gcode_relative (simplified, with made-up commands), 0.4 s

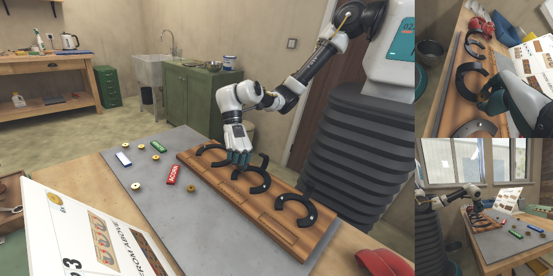R 459 -256 56, 0 0 -100, 49 87 0, 10, tips 13 29 125, 17 62 126, 7 45 70, -10 41 61, -21 41 55. Base. Camera 910 15 447, -64 -59 -50, -70 71 5

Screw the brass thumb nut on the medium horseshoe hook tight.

G91 G1 X-0.3 Y-0.2 Z-0.4 A0.0 B0.0 C0.0 S16.1
M100 (thumb) -2.5 -15.4 2.3
M100 (index) -2.0 14.2 2.8
